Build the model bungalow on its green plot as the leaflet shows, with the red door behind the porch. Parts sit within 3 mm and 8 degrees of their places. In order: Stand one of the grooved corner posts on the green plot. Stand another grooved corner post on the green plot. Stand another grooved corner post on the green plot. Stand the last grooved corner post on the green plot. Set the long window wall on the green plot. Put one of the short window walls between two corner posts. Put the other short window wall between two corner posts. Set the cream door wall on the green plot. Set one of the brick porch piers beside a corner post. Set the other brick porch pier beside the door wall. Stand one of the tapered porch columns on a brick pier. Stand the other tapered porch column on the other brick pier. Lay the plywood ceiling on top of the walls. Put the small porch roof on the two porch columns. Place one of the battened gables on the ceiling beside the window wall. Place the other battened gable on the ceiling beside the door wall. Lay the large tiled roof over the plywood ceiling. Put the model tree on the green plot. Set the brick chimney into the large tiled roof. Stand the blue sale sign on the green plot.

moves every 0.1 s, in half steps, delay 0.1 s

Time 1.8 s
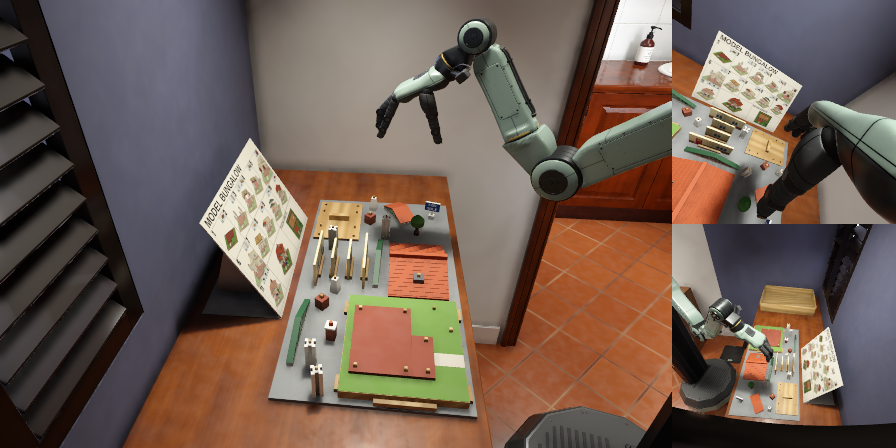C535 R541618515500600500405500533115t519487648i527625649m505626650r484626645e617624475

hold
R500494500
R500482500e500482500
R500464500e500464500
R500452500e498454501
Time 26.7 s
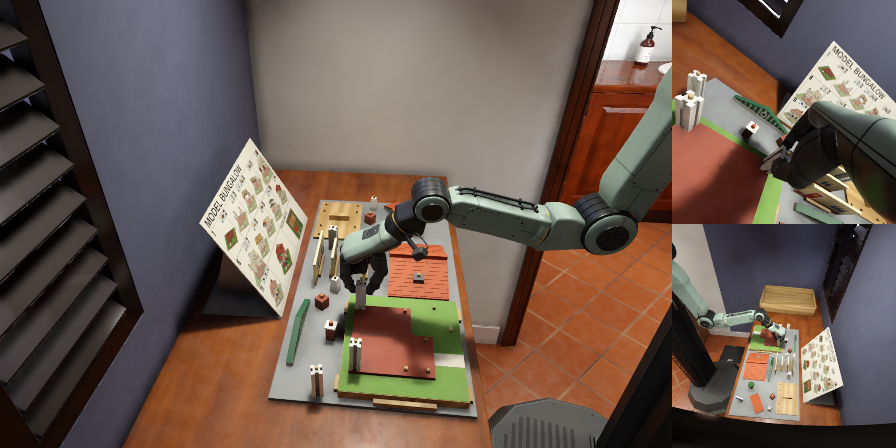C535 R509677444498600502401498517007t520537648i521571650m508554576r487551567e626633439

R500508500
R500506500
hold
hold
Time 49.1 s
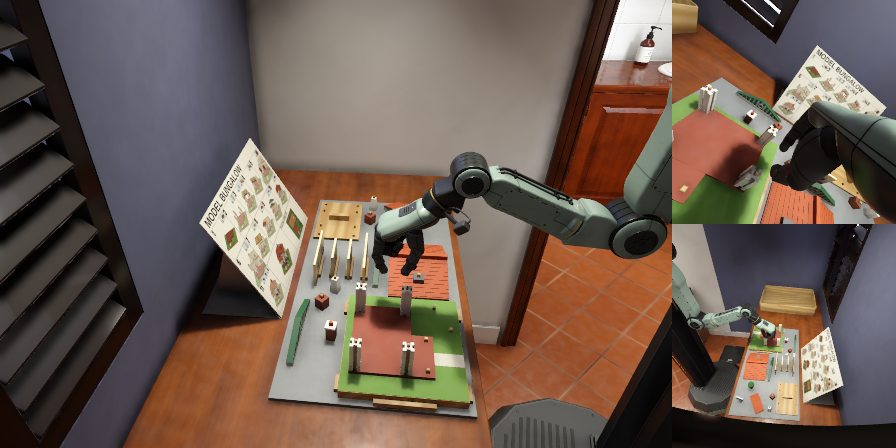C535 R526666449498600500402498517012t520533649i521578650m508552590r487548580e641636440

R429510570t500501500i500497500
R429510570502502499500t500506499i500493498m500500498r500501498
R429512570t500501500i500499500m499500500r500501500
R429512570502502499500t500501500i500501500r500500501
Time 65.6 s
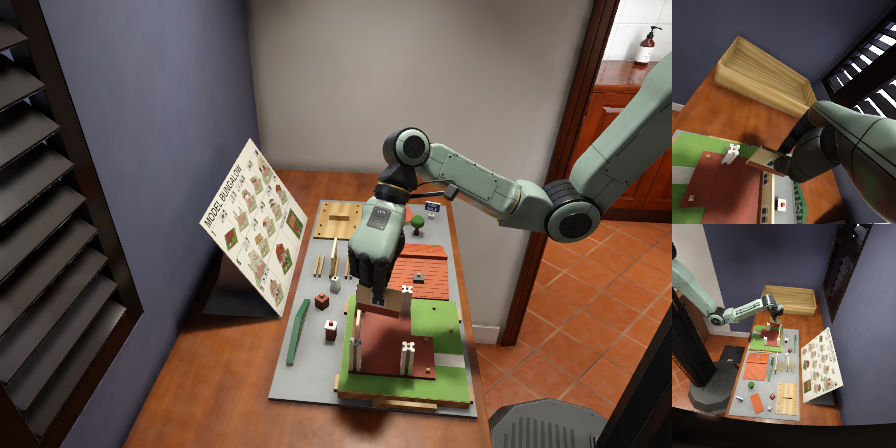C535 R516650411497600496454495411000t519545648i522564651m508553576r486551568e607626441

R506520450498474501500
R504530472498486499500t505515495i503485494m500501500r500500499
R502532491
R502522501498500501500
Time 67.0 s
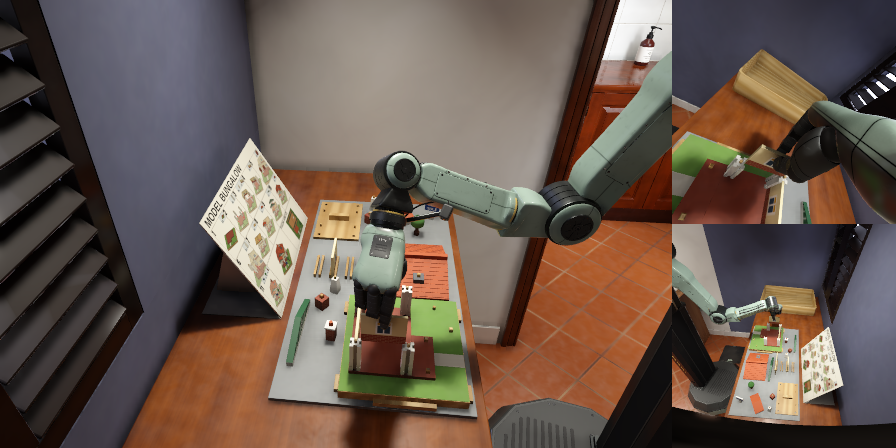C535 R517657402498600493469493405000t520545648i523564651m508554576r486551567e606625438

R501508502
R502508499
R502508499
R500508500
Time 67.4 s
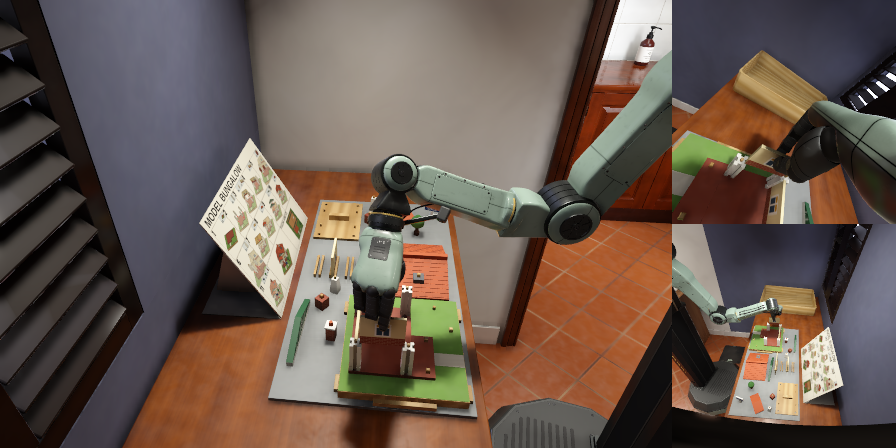C535 R517659402499600492469492405000t520545648i523564651m508554576r486551567e606625438

R498508501
R500508500
R500506500
hold
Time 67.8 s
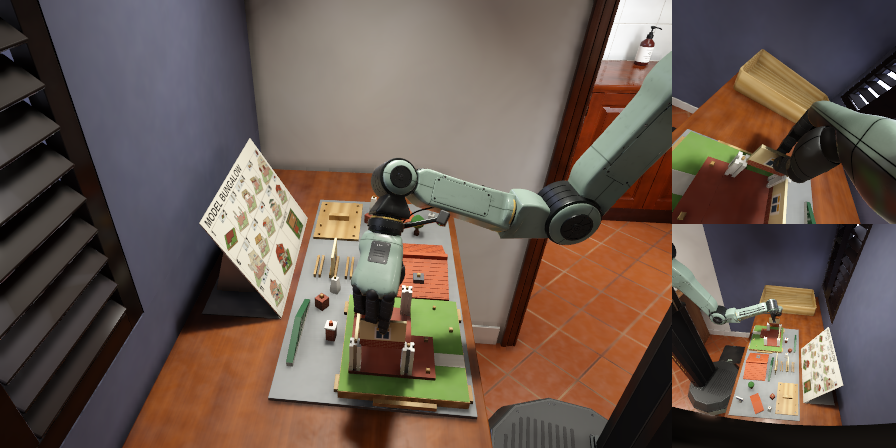C535 R517661402499600492469492405000t520545648i523564651m508554576r486551567e606626438

hold
hold
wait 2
R502514499501500502500
R502528499
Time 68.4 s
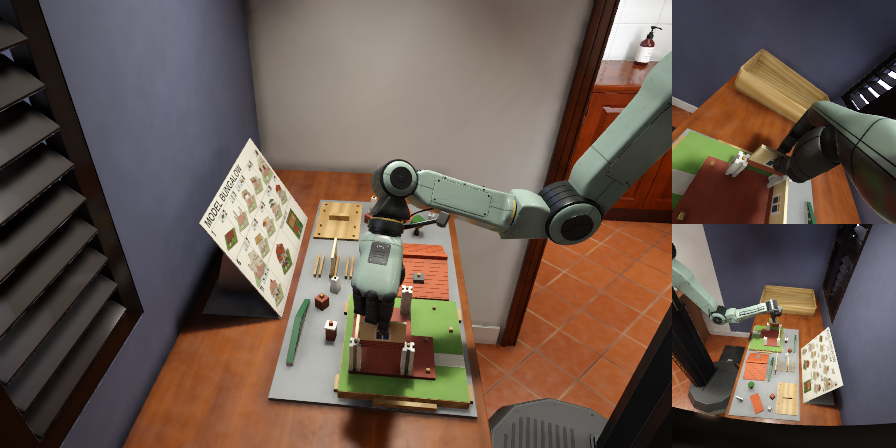C535 R517661402499600492469492405000t520545648i523564651m508554576r486551567e606626438

R500534500
R498534501
R500534500
R502534499
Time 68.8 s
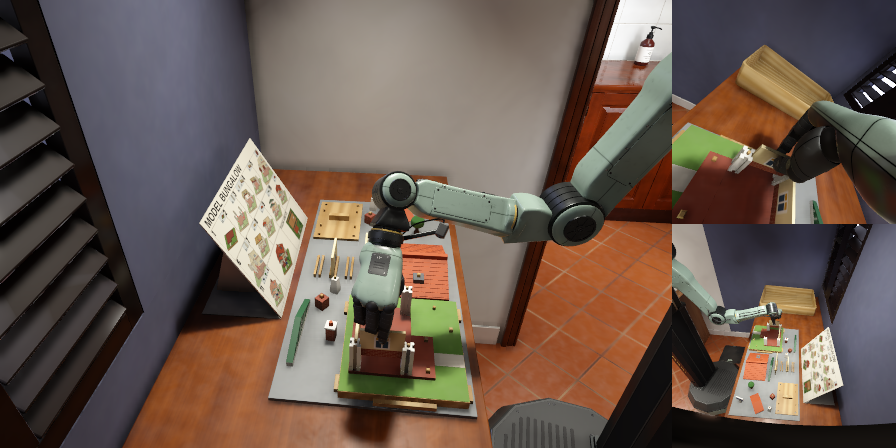C535 R517668402498600492469492405000t520545648i523564651m508554576r486551567e608626438

R502530499501500502500
R500526500
R500520500
R500512500
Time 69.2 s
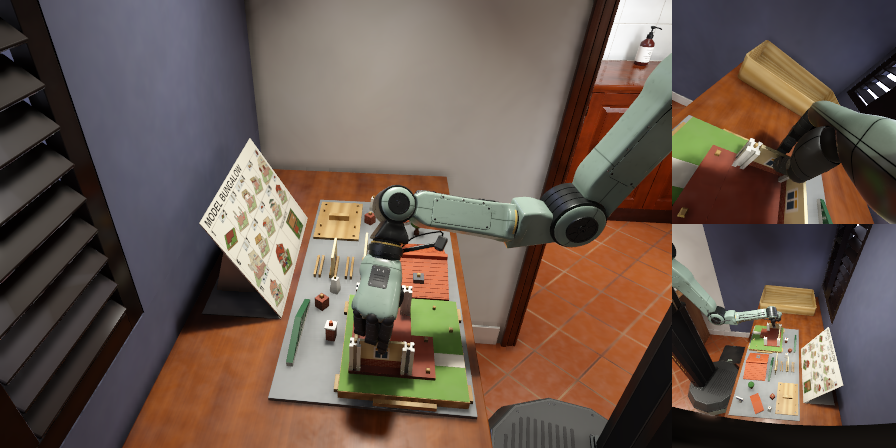C535 R517675402497600493469492405000t520545648i523564651m508554576r486551567e609627438

R500506500
hold
hold
Rt505515495
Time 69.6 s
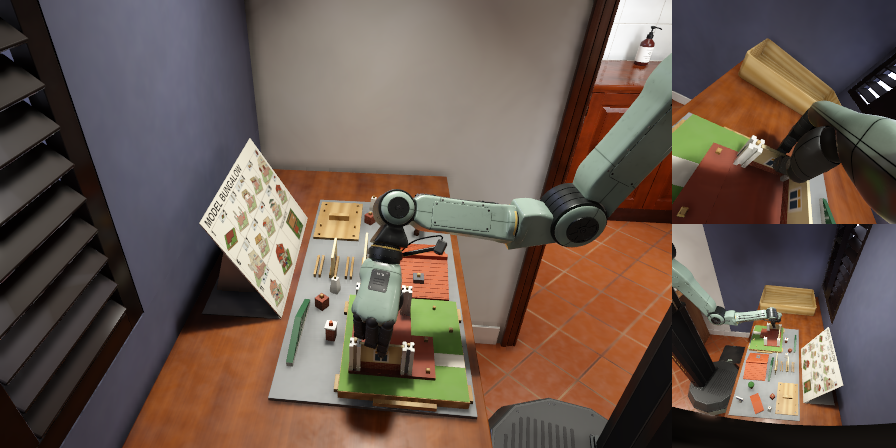C535 R517676402497600492469492405000t520545648i523564651m508554576r486551567e609627438

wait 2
R500500500t502508498i500492498
R500498500t499500500i500499500
Rt500499500i500500499
Ri501501500
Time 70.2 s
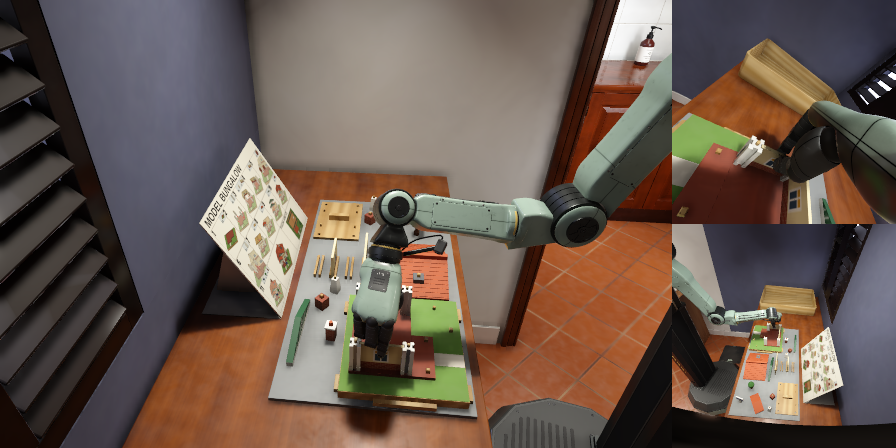C535 R517676402497600493469492405000t519543649i523564651m508554576r486551567e609627438

Rt501500500i500503500
Ri500506501
Rt501497499i499510500m500500501r500500501
Rt501493499i498517498m500499506r500498506
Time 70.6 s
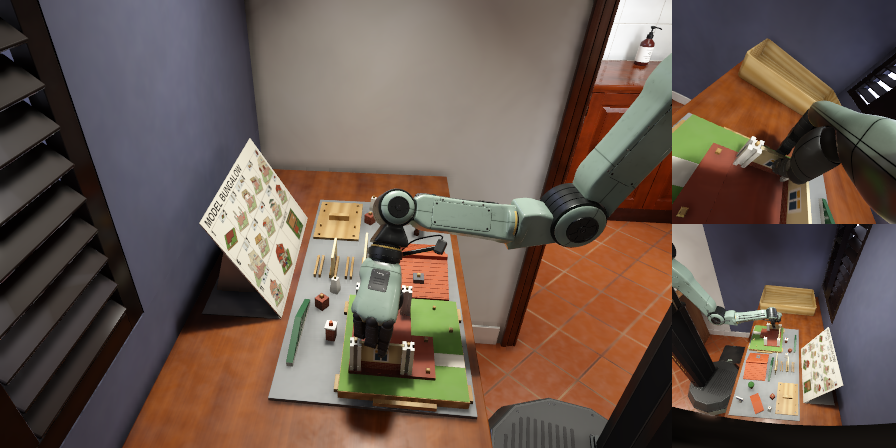C535 R517676402497600493469492405000t519541649i523564651m508554576r486551567e609627438

Ri497514498m500500507r501497508
Rt499497500i498506499m500499505r501497508
R500496500t499501501i499498501m500497506r500499506
R500478500m500498505r500500504
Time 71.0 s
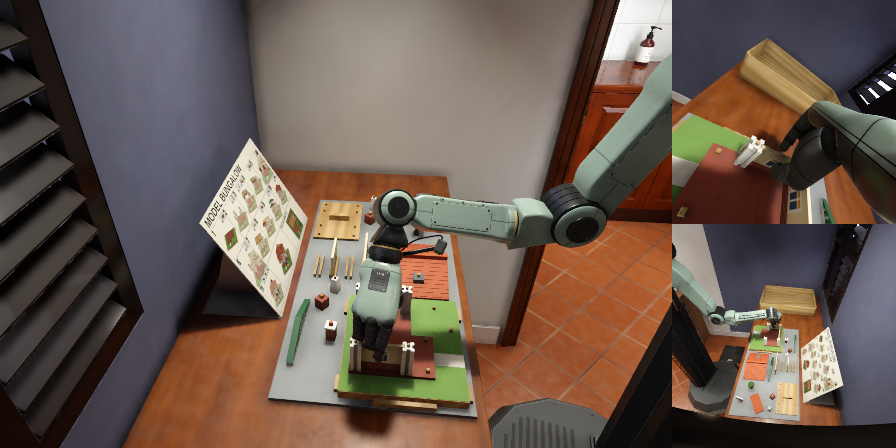C535 R517676402497600493469492405012t520535648i521578650m508553582r487548576e609627438

R499460502t500502500i500499500m500500506r500500503
R497454518500508500500t500501500i500499500m500500503r500500502
R492458536502518501500m500501502
R487472554502526501500
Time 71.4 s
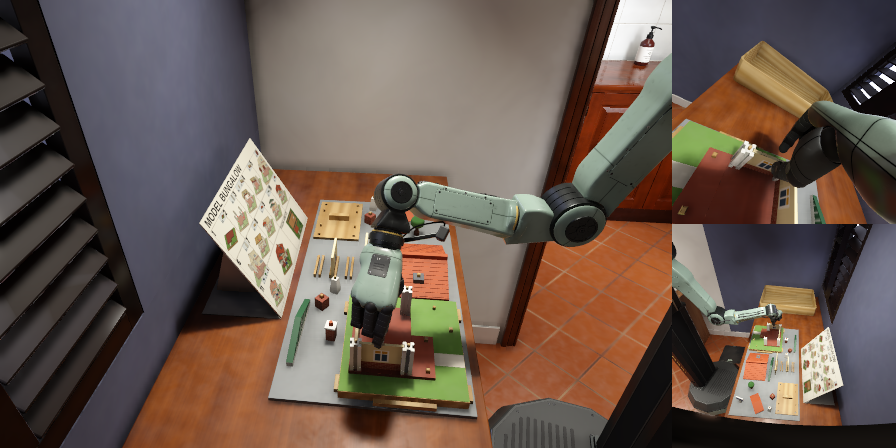C535 R516668405496600493465492407007t519537649i521576650m508552589r487548580e609627439

R484486570501534504500
R481494575501538504500
R481496575503536503500
R481494575503536503500
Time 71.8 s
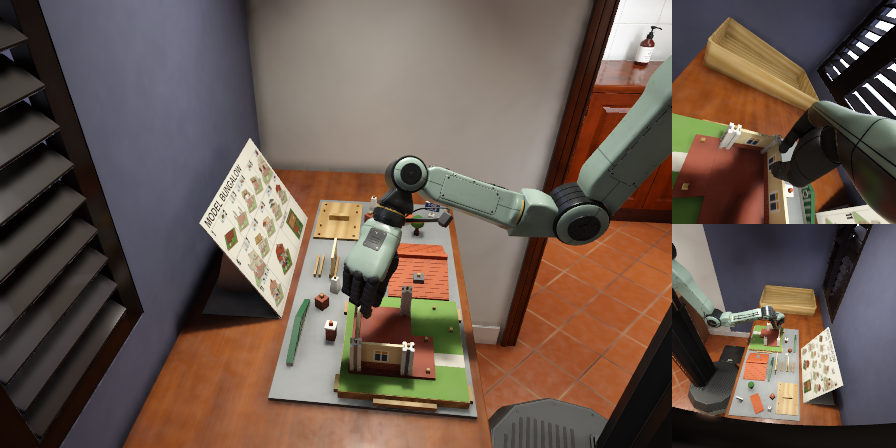C535 R513665420493600496442492419007t519537649i521575650m508552589r487548580e613629442

R481494575504538505500
R481496575504538505500
R483498574503538503500
R481502575505538503500
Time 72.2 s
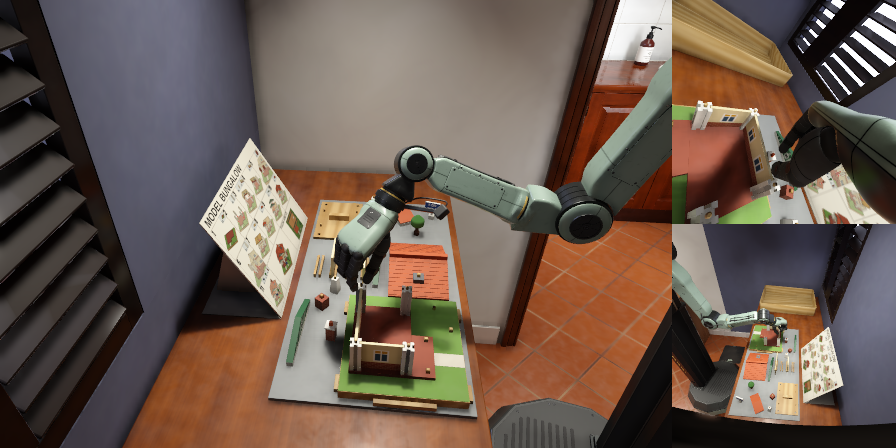C535 R508664437489599500422491438007t519537649i521575650m508552589r487548580e617630445

R480508573505538503500
R480514573505538503500
R480516573507536502500
R479516575507536502500
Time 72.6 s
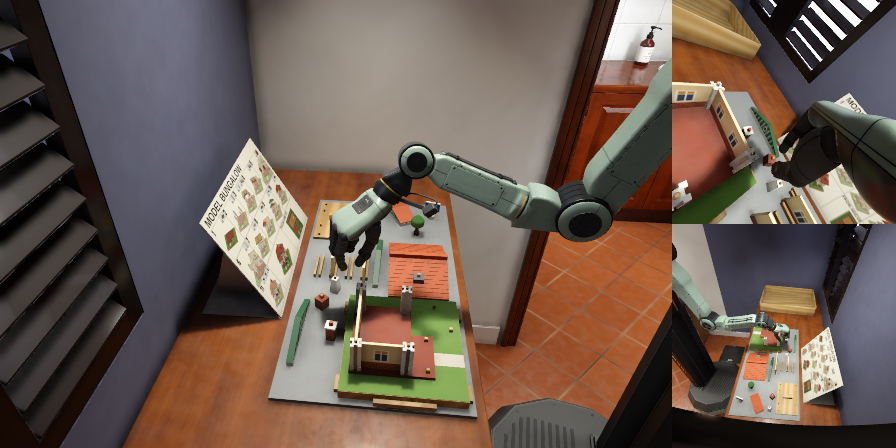C535 R504666454489599506407492463007t519537649i521575650m508552589r487548580e618630447

R479516575507538502500
R480516573507538502500
R478516573507538502500
R478516573507538502500
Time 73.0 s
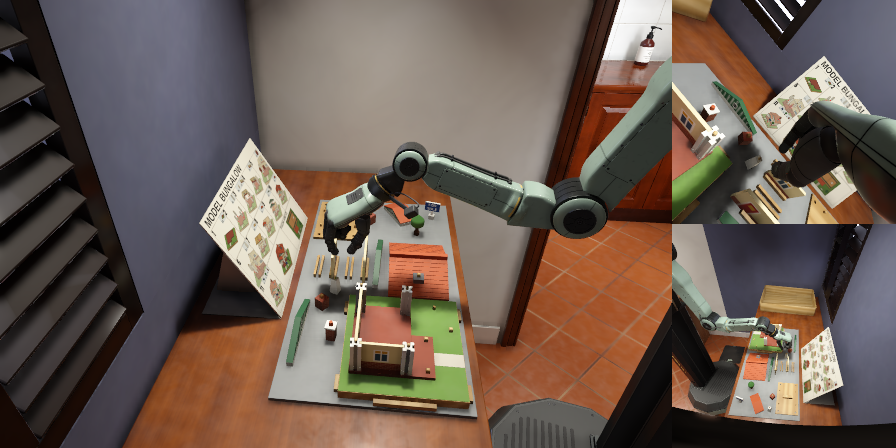C535 R500669471491599512401492491007t519537649i521575650m508552589r487548580e617630448

R480516571504536501500
R483512560504530501500
R485508546505524503500
R493506525504514501500
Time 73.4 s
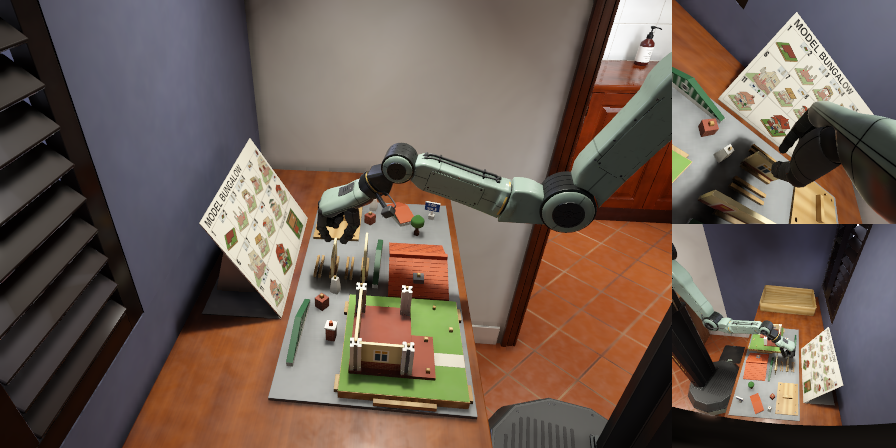C535 R496672485494598517402491515007t519537649i521575650m508552589r487548580e612627451

R498502507
hold
hold
hold
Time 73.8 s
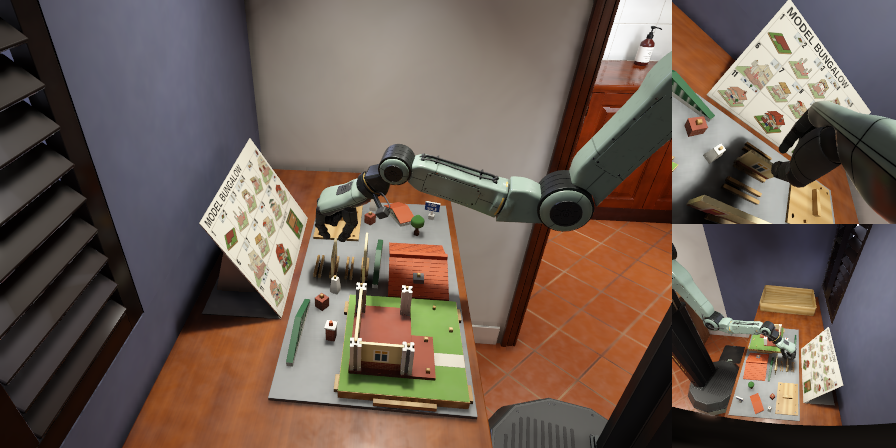C535 R495673487494598518402491519007t519537649i521575650m508552589r487548580e611627451

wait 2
R500520500
R499542502
R499550502
R498544501t500502500i500498500
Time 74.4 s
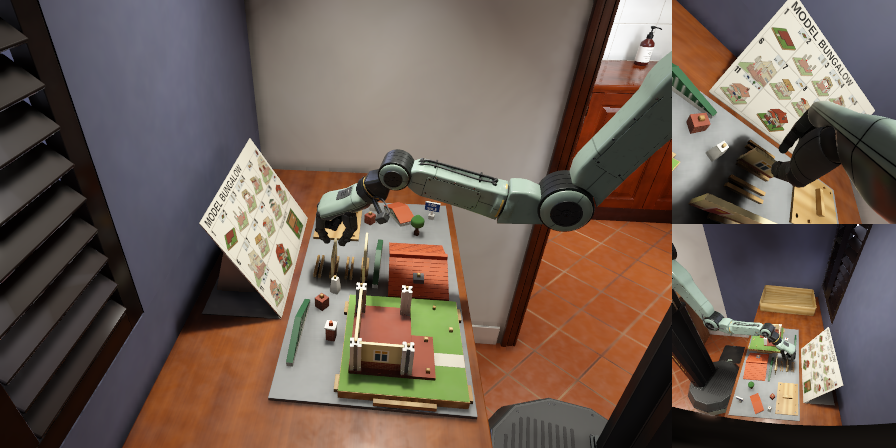C535 R495677488495598518402491519007t519537649i521575650m508552589r487548580e611627451

R500528500t500506500i501494500
R502512499
Rt500506500i501494500
Rt500505500i500494500
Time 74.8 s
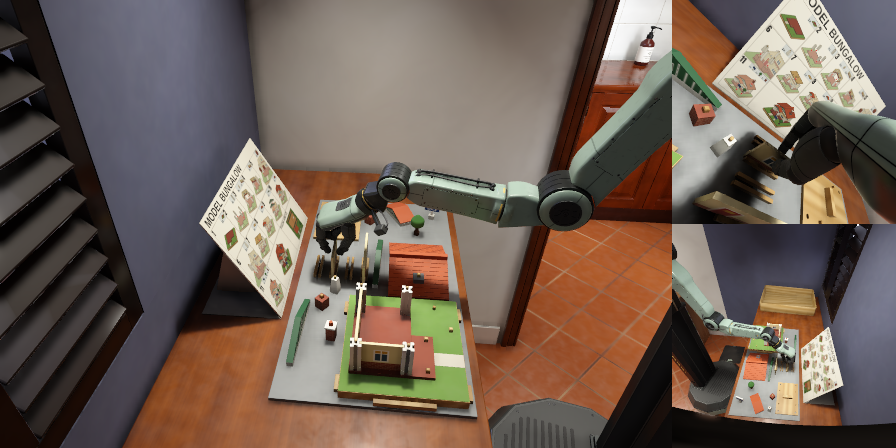C535 R495684488495598518402491519001t520542649i522571650m508552589r487548580e611627451

Rt500505500i500494500
hold
Rt500506498i501493498r500500499
Rt501511495i502488495m500500496r500500497
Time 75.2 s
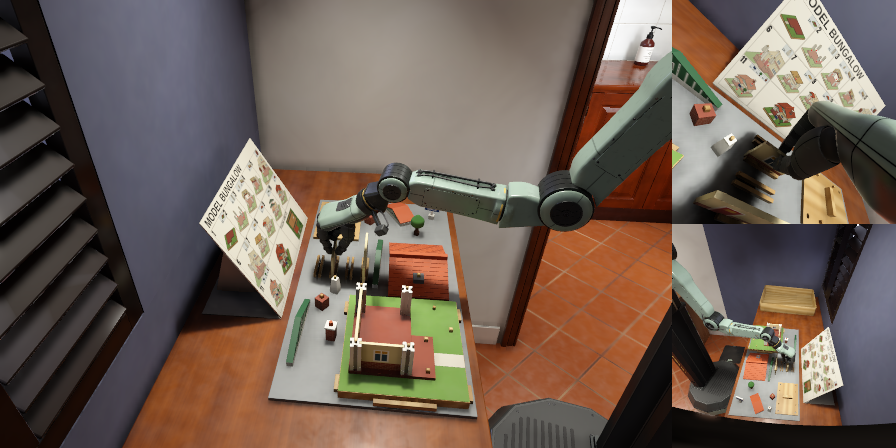C535 R495684488494598518402491519000t519545650i522567651m508552589r487548580e611627451

Rt502516494i503484493r500500496
Rm500500496
Rt502516495m500500496r500500496
Rm500500496
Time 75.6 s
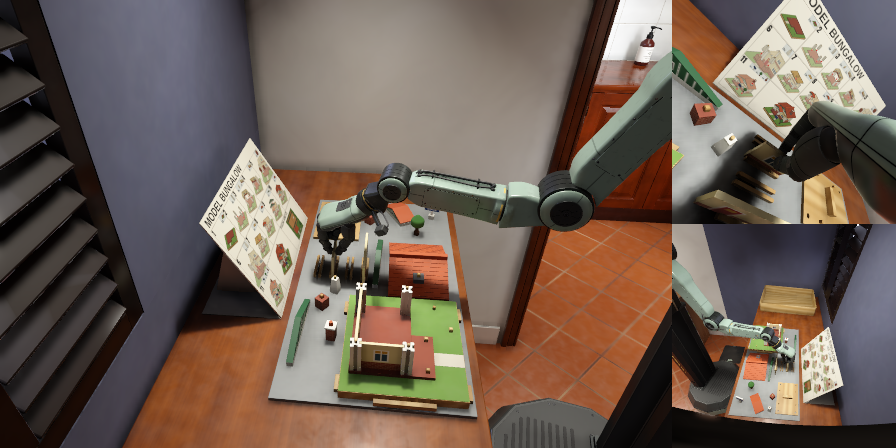C535 R495684488494598518402491519000t520546648i522565650m508553585r487548576e611627451

R500496500i503484494m500500496r500500497
R500480500m500500496r500501497
R501462498501498502500
R507454488501488502500t501515495m500500497r500501497
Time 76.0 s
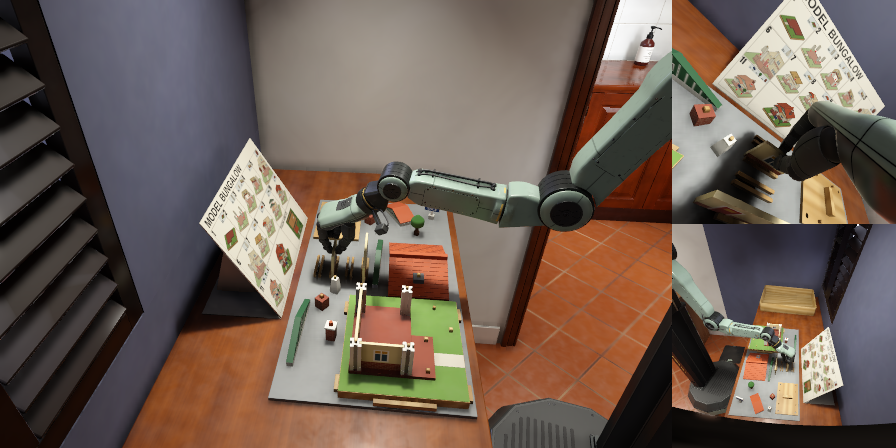C535 R495682488494598518402491519000t520547649i523566650m508553580r487549572e611627451

R515454479500478500500m500501497r500501497
R520458471499472498500
R523466464499466498500
R524470461498464501500t502515495r500502499
